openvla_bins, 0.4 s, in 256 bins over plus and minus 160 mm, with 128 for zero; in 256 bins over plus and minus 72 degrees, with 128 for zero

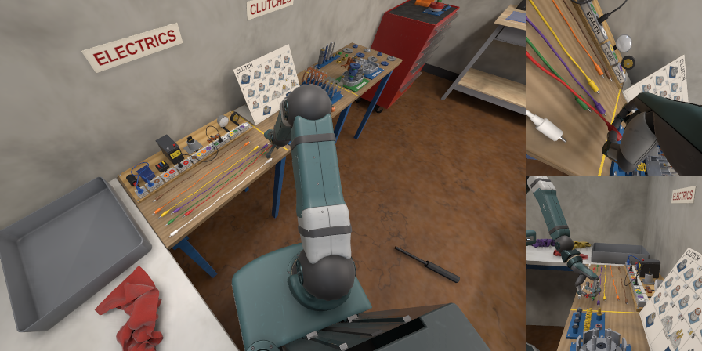R 59 -158 1035, 32 31 90, -56 -70 44, 0, tips 18 35 105, 19 57 107, 7 45 63. Base. Camera 1629, 0 -59 -81

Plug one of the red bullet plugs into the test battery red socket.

85 106 62 134 113 166 0 128 131 127 128 126 126 128 128 128 128 128 128
